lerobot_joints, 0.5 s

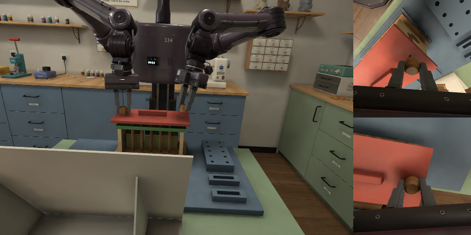R joints 130 25 -125 112 -62 27 -22, 441 -101 186, 0 0 -100, 25 -97 0, 27. L joints 118 46 -107 122 -69 12 119, 441 113 207, 17 -19 -97, 75 67 0, 27. Torso joints 724. Base. Camera 1146 89 409, -94 0 -33, -2 100 5
{"right_j1.pos": 129.8, "right_j2.pos": 24.9, "right_j3.pos": -125.1, "right_j4.pos": 112.0, "right_j5.pos": -61.6, "right_j6.pos": 26.7, "right_j7.pos": -21.8, "right_grip.pos": 25, "left_j1.pos": 118.3, "left_j2.pos": 46.1, "left_j3.pos": -106.7, "left_j4.pos": 121.9, "left_j5.pos": -69.5, "left_j6.pos": 11.6, "left_j7.pos": 119.4, "left_grip.pos": 24, "t1.pos": 723.8, "forward.pos": 0.0, "left.pos": 0.0, "turn_left.pos": 0.0}

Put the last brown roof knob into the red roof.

{"right_j1.pos": 129.6, "right_j2.pos": 24.9, "right_j3.pos": -125.2, "right_j4.pos": 112.0, "right_j5.pos": -61.5, "right_j6.pos": 26.5, "right_j7.pos": -21.8, "right_grip.pos": 0, "left_j1.pos": 117.6, "left_j2.pos": 45.5, "left_j3.pos": -106.5, "left_j4.pos": 122.3, "left_j5.pos": -69.2, "left_j6.pos": 10.0, "left_j7.pos": 123.1, "left_grip.pos": 0, "t1.pos": 723.6, "forward.pos": 0.0, "left.pos": 0.1, "turn_left.pos": 0.0}
